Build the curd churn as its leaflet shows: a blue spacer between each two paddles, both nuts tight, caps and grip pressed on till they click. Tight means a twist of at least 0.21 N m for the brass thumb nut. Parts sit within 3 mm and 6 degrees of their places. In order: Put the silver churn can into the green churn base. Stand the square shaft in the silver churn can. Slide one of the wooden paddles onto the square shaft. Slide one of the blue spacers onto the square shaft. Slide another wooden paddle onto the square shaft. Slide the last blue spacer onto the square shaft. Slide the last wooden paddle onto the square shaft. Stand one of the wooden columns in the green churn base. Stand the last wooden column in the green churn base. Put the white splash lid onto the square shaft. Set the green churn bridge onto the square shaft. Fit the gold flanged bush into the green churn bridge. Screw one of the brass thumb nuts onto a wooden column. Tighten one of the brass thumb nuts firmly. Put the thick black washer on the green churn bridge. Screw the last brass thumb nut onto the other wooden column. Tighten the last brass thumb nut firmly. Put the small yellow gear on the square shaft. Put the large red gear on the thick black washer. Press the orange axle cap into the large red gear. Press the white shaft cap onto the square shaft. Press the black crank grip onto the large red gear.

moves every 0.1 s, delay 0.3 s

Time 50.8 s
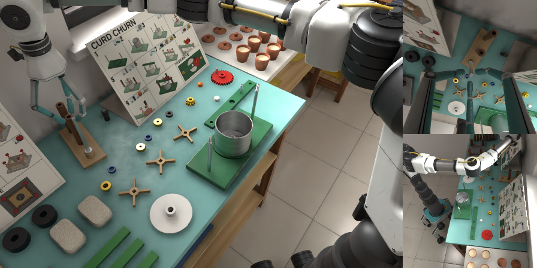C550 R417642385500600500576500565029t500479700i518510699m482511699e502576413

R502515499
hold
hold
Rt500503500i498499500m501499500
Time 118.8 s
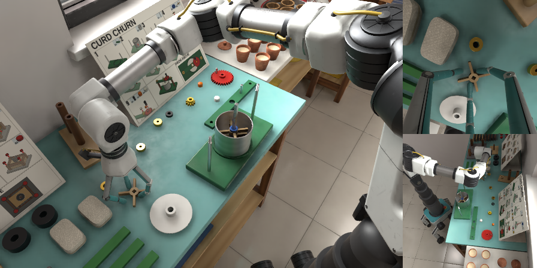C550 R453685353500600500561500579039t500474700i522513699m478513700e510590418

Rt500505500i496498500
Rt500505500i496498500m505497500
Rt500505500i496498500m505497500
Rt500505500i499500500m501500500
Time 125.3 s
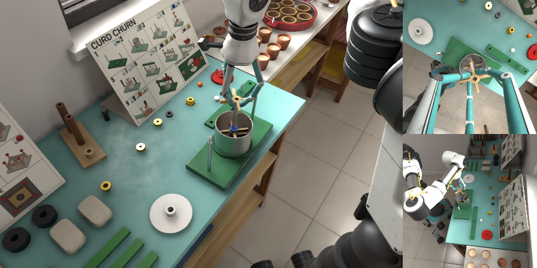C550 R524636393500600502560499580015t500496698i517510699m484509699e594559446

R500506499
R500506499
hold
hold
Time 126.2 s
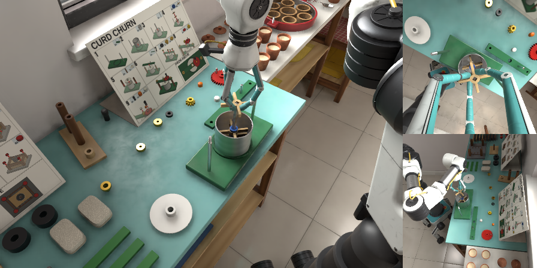C550 R524640393500600502560499580015t500496698i517510699m484509699e594558446

R499500498
hold
Ri489497497
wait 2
R501509499500499500500
R501520499500497500500e501503500
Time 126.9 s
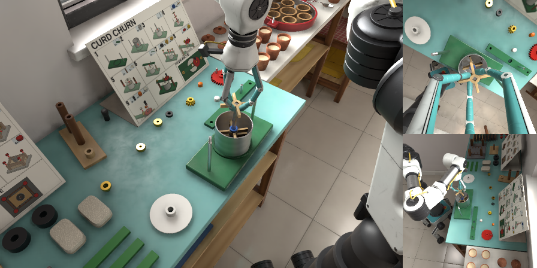C550 R524640393500600502560499580015t500496698i517509699m484509699e593558446

R501530499500495500500
R501536499500494500500
R501539499
R501540499
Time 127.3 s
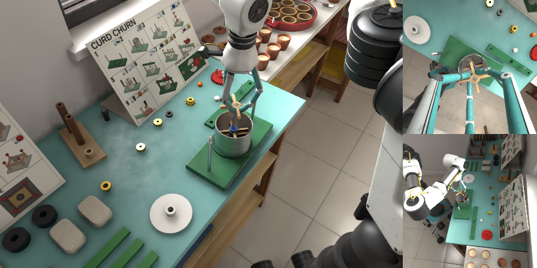C550 R524644393500600502559499581015t500496698i517509699m484509699e593559446

R501535499500500501500
R501527499500502501500
R501517499
hold
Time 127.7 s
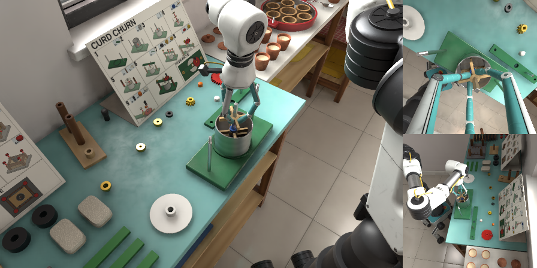C550 R524655393500600502555499583015t500496698i517509699m484509699e590559446

hold
hold
hold
Rt500501500i491498498m509498498
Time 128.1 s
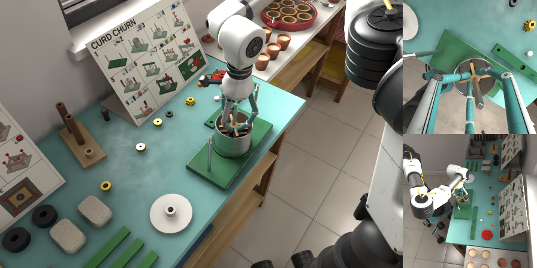C550 R524662393499600502557499582015t500496698i517509699m484509699e587559447

Ri497499499m503499499
Rt500499500i501500500m499500500
Ri501501500m499501500
R500499499t500498500i501501500m499501500
Rt500497500i502501500m498502500
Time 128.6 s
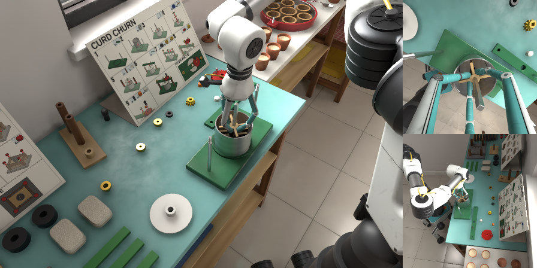C550 R524662393499600502557499582017t500495699i519510699m483509699e587559447

Rt500492500i504503500m495503500
Rt500486501i505503500m495503500
Rt500488501i502502500m498502500
Ri499500500m501500500
R501496498t500498500i497499500m503499500e504503499
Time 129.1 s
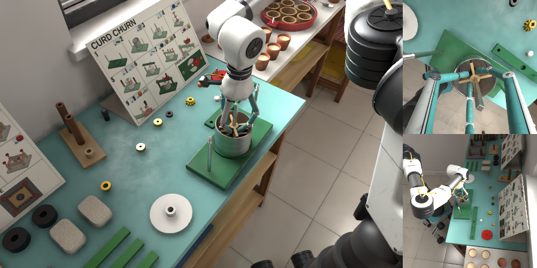C550 R524662393499600502557499582031t500486699i523513700m478512699e587559447

R501485498t500499500i496498500m503498500e508502498
R501469499m502499500e516500497
R500451499i498499500e520498496
R500439499e522497496
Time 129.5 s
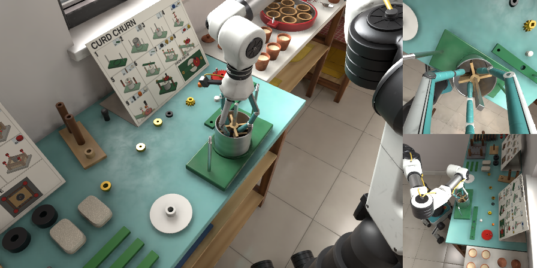C550 R524661393499600502557499582033t500479699i521512699m480511699e588560447

R500439498e515499496
R498447498e508500498
R487460499500497499500e491503502
R473471500500495499500t500499500i501500500m499500500
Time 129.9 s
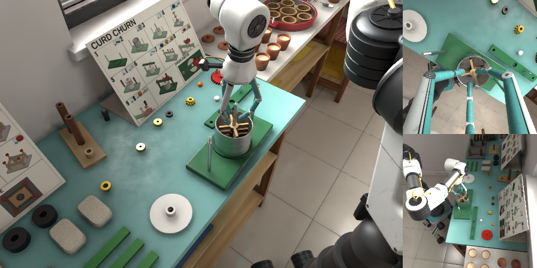C550 R524645393499600502557499582031t500478699i519511699m481511699e593559446

R454483501500492499500
R439492502500490500500
R430499502501489500500
R426504502501488501500t500499500m499501500
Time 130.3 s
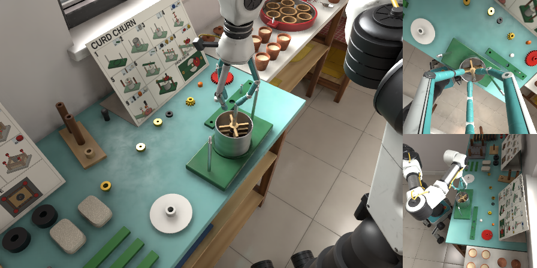C550 R517634393499600502553499585032t500478700i520511699m480511699e587560447

R425506502501488501500i500501500
R426508502501489501500
R426508502501489501500
R426509502501489501500t500499500i501500500
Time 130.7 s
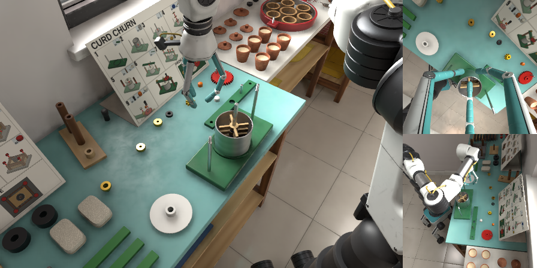C550 R494635394499600502542499591034t500477700i520511699m479512699e565564447

R426509502501489502500
R427509502501489502500
R427508502501489502500e446512477
R427508502501490501500t500499500i501501500m499501500
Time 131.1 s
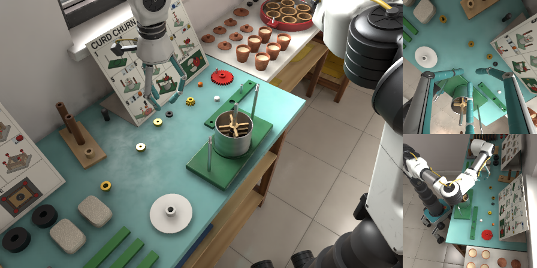C550 R470638395499600502531498595035t500476700i520512700m479512699e545569443

R426508503501489501500
R426508503501489502500
R426509503501489502500
R427509503501489502500
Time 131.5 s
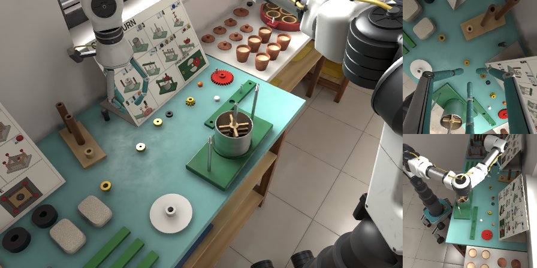C550 R446641396499600502519498598037t500475700i521513700m479513699e527573434

R428511503501489502500
R432512502501489502500
R446515502501490502500
R462516501502492502500
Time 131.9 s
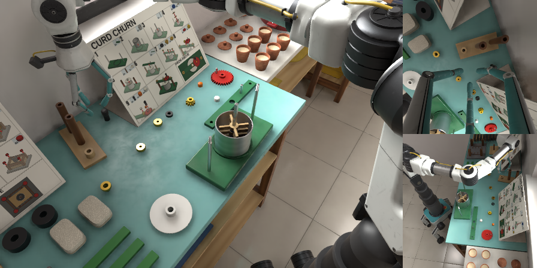C550 R426644398499600502509498600038t500475700i522513700m478513699e514575425

R479513501
hold
hold
hold
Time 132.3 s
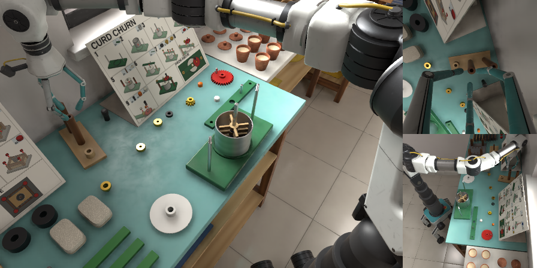C550 R408650398498600502498498600038t500475700i522513700m478513699e499577409

hold
hold
hold
hold
R503498500
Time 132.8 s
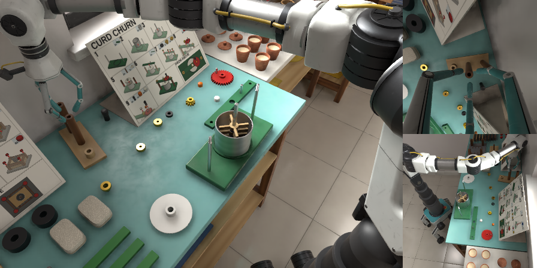C550 R406651399497600503497497600038t500475700i522513700m478513699e498577408

hold
hold
R502497499
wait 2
R503506498499500500500
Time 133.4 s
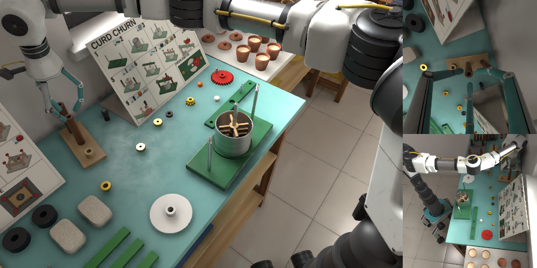C550 R407651399497600503497497600038t500475700i522513700m478513699e499577409

R504514498
R504519499
R503518499
R502511499
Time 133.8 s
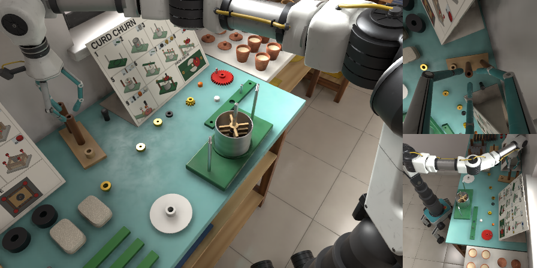C550 R407651399497600503497497600038t500475700i522513700m478513699e499577409

hold
hold
Rt500503500i498498500m502498500
Rt500505500i496497500m504497500
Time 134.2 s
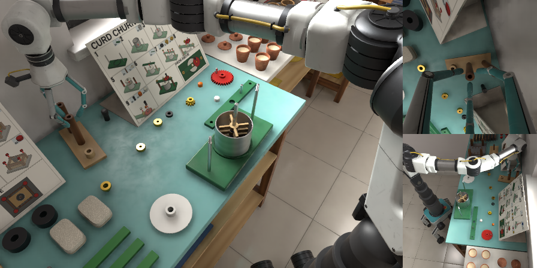C550 R407657399497600502497498600038t500475700i522513700m478513699e499580409

Rt500505500i496497500
Rt500505500i495498500m504498500
Rt500505500i495498500m504498500
Rt500505500i495498500m504498500
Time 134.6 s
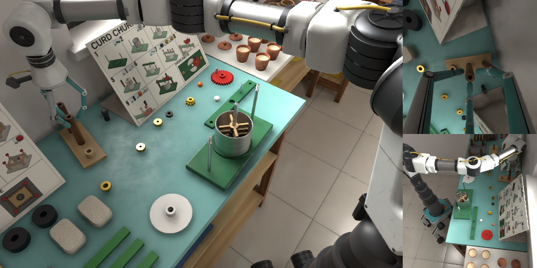C550 R407657399497600502497498600030t500479700i519511700m481511699e499580409

Rt500505500i496497500m504498500
Rt500502499i497498499m503498499
Rt500507497i490494496m509495496
Rt500512495i484490493m516491493
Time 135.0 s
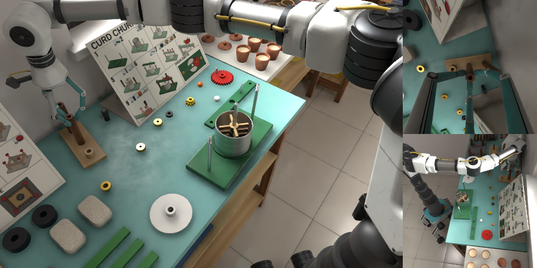C550 R407657399497600502497498600020t500484700i514509700m485509700e499580409

Rt500514495i482489492m517491493
hold
Rt500512496
hold
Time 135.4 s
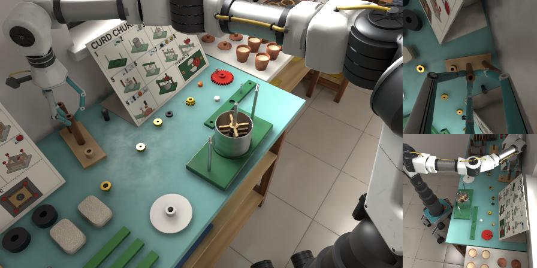C550 R407657399497600502497498600017t500486699i513508699m486508699e499580409

hold
R502485499
R502473499
R503464498
R508464497
R519467494
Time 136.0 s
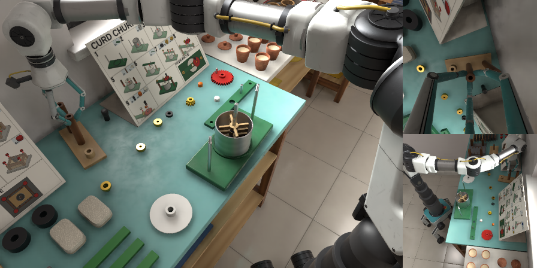C550 R407656399497600502497498600017t500486699i513508699m486507699e499579409

R534471491500500499500
R549474488
R560477485499500499500m517493494
R567479483
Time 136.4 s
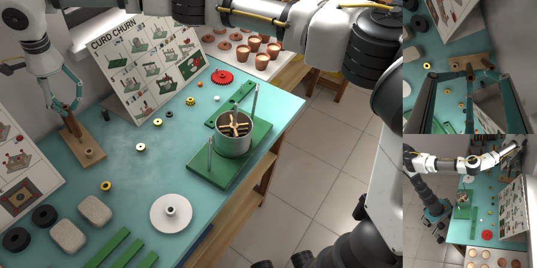C550 R410645398497600502497498600017t500486699i513508699m486507699e503575414

R569480482
R570480482
R571480482
R570480481499500498500
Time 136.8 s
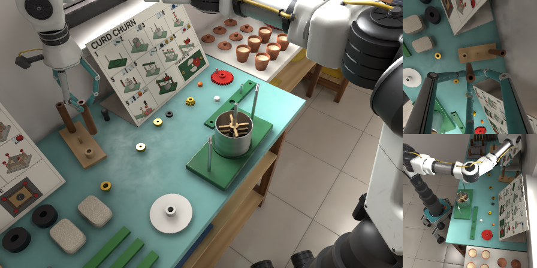C550 R428638393496600502497498600017t500486699i513508699m487508699e515574426

R570479481
R569478481
R569478482
R569477482
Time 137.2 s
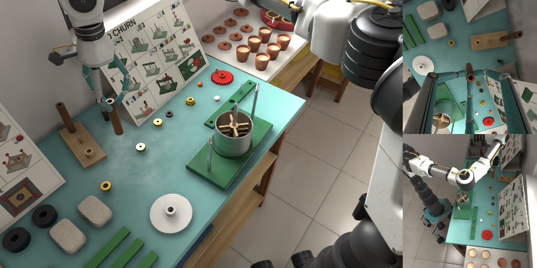C550 R449632388496600502497498600017t500486699i513508699m487508699e528571435

R569476482499500498500
R568476482
R568476482
R567476482
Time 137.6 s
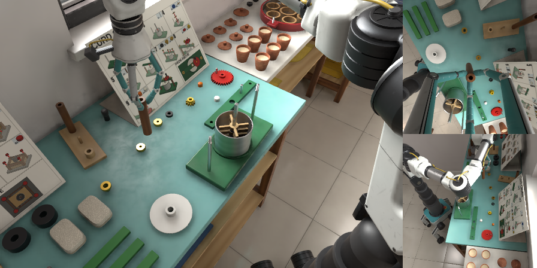C550 R471626382497600502497498600017t500486699i513508699m487508699e539569440

R564476483
R555479485
R543483488
R528489492
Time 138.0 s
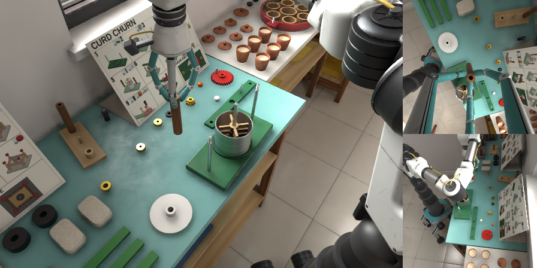C550 R492619377497600501497499600017t500486699i513508699m487508699e548566444

hold
hold
hold
R502498499499500499500
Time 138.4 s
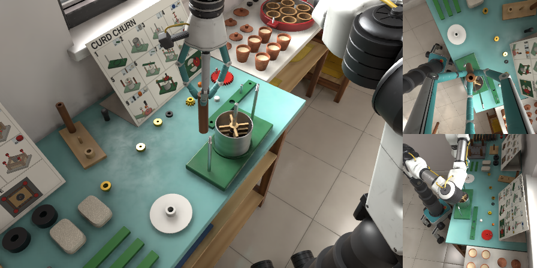C550 R504614374498600501497499600017t500486699i513508699m487508699e551565445

hold
hold
hold
R502500497501500500500
